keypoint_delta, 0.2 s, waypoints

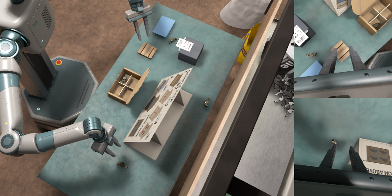R -144 1444 383, 28 95 -11, 43 -3 90, 42. L -10 1389 999, 19 91 -38, -89 0 -45, 40. Base. Camera 1539, 0 91 41, 100 -1 0

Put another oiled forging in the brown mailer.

R528514450505502507484505514 L500500500
